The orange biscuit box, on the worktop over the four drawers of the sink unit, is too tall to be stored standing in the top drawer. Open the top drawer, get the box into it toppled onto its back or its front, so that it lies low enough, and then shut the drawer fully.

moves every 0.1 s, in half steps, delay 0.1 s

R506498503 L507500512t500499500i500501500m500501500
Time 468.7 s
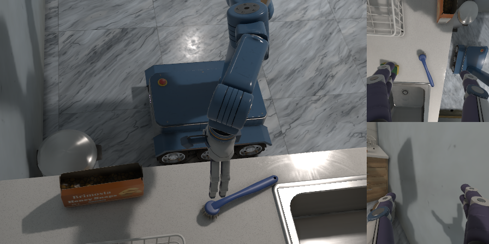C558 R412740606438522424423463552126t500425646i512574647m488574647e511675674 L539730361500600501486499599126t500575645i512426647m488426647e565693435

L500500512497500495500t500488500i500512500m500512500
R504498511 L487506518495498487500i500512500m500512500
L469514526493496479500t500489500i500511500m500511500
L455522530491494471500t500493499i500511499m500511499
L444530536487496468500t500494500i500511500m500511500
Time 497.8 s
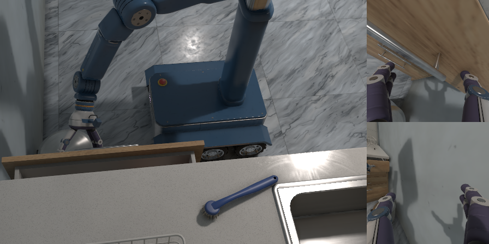C558 R411740607438522425423463552126t500425646i512574647m488574647e512675675 L450827406495560420426444463126t500575645i512426646m488426647e497723471

L524494402496494500500t500499501
L524494411497494502500t500499501
L522492433497496502500
L519492460
L517490477
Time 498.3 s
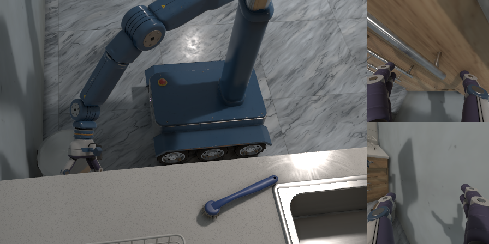C558 R411740607438522425423463552126t500425646i512574647m488574647e512675675 L452827383497557418427443462126t500575646i512426646m488426647e502733464

L517490486t500501500
L516490496
L514490501
hold
hold
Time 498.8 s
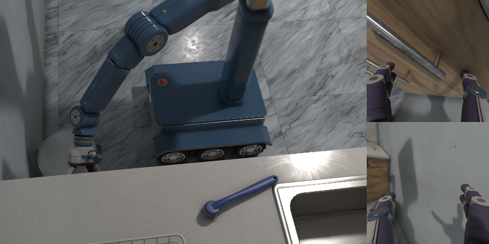C558 R411740607438522425423463552126t500425646i512574647m488574647e512675675 L452827379497557418427443462126t500575646i512426646m488426647e503735463

hold
hold
L516492507
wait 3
L511490528
L507490553
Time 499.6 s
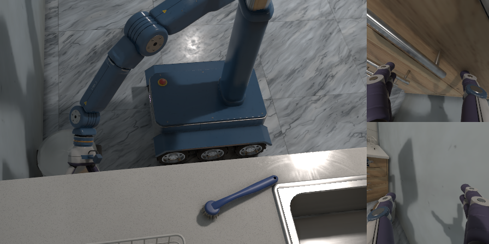C558 R411740607438522425423463552126t500425646i512574647m488574647e512675675 L453827380497557418427443462126t500575646i512426646m488426647e502734464

L503482571
L500476582
L498468588
L497464586
L500470566
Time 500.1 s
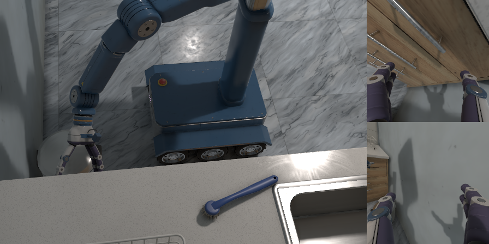C558 R411740607438522425423463552126t500425646i512574647m488574647e512675675 L450823401497557418427442463126t500575646i512426646m488426647e497720471

L503478546
L506488524
hold
hold
hold
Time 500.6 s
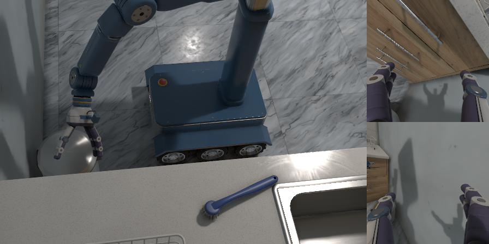C558 R411740607438522425423463552126t500425646i512574647m488574647e512675675 L449819410497557418428442462126t500575646i512426646m488426647e495716475

hold
hold
L506496499
hold
hold
hold
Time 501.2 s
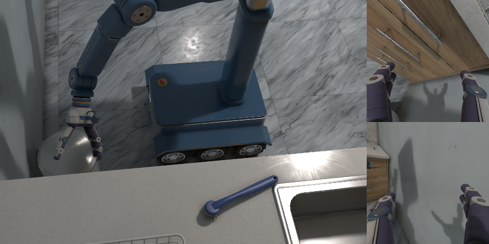C558 R411740607438522425423463552126t500425646i512574647m488574647e512675675 L449820410498557418428442462126t500575646i512426646m488426647e495717475

hold
hold
hold
hold
hold
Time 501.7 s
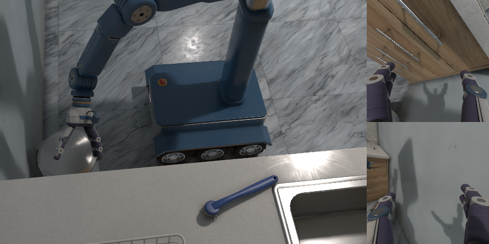C558 R411740607438522425423463552126t500425646i512574647m488574647e512675675 L449820410497557418427442462126t500575646i512426646m488426647e495717475

hold
hold
hold
hold
hold
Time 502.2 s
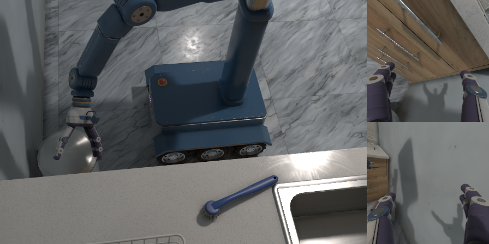C558 R411740607438522425423463552126t500425646i512574647m488574647e512675675 L449820410497557418427442462126t500575646i512426646m488426647e495717475

done
